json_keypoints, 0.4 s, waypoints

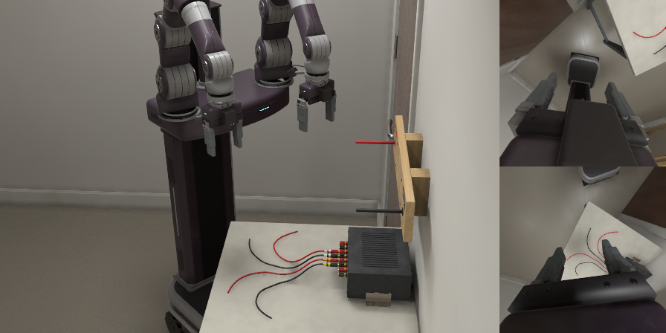R 412 -267 285, 2 1 -100, 10 100 1, 70. L 409 62 253, 0 0 -100, 0 -100 0, 94. Camera 1771 -1184 1100, -71 52 -47, 61 79 -4
{"right": {"points": [410.0, -268.0, 404.5, 407.8, -312.2, 284.2, 416.5, -222.6, 284.9]}, "left": {"points": [409.0, 61.4, 372.8, 408.9, 4.6, 252.8, 408.9, 118.6, 252.9]}}

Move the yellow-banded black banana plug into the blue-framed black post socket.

{"right": {"points": [485.0, -259.4, 355.2, 482.0, -277.8, 232.3, 522.8, -228.0, 241.0]}, "left": {"points": [409.4, 61.3, 372.4, 409.3, 4.4, 252.3, 409.3, 118.4, 252.4]}}
